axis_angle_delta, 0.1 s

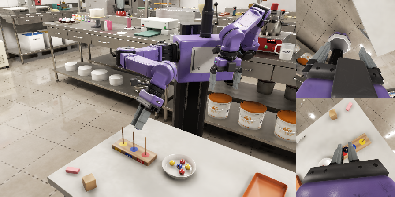R 627 -451 140, 27 -50 -82, -93 -37 -7, 19. L 482 -66 210, 0 0 -100, 0 -100 0, 94. Camera 1368 -522 595, -89 13 -43, 14 99 1

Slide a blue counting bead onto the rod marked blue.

right position: -1.5 -1.5 -1.2; rotation: 0.27 0.42 -0.87 0.8; gripper: 1.3
left position: 0.0 0.0 0.0
